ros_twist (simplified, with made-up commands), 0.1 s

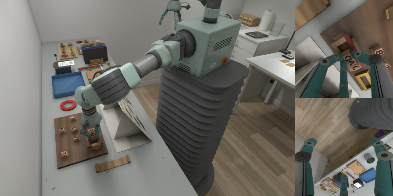R 408 -193 1214, 0 0 -100, 0 100 0, 142, tips 0 -82 147, 71 41 147, -71 41 147. L 181 563 863, -4 -2 -100, 32 95 -3, 14, tips 0 28 146, 7 -5 147, -7 -5 147. Base. Camera -451 821 1591, 58 -55 -61, -67 -74 4

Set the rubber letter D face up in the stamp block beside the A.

right_twist: {linear: {x: 0.000, y: 0.000, z: 0.000}, angular: {x: 0.00, y: 0.00, z: 0.00}}
right_gripper: {position: 0.142}
right_thumb: {thumb_x: 0.000, thumb_y: 0.000, thumb_z: 0.000}
right_index: {index_x: 0.000, index_y: 0.000, index_z: 0.000}
right_middle: {middle_x: 0.000, middle_y: 0.000, middle_z: 0.000}
left_twist: {linear: {x: 0.005, y: 0.000, z: -0.015}, angular: {x: 0.00, y: 0.00, z: 0.00}}
left_gripper: {position: 0.000}
left_thumb: {thumb_x: 0.000, thumb_y: 0.000, thumb_z: 0.000}
left_index: {index_x: 0.000, index_y: 0.000, index_z: 0.000}
left_middle: {middle_x: 0.000, middle_y: 0.000, middle_z: 0.000}
cmd_vel: {linear: {x: 0.000, y: 0.000}, angular: {z: 0.00}}
